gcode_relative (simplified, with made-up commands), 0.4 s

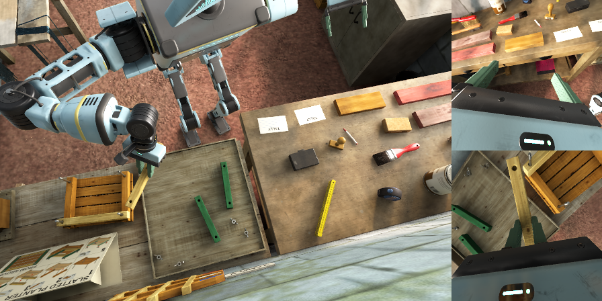R 443 -358 154, 29 -31 -90, -73 -69 0, 21. L 255 520 183, 81 -11 -58, -39 -84 -39, 110. Base. Camera 730 -250 964, -28 17 -94, 44 90 3

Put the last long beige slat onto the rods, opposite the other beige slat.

T1 G91 G1 X-24.8 Y-63.4 Z19.9 A0.1 B0.3 C-16.5 S0.3
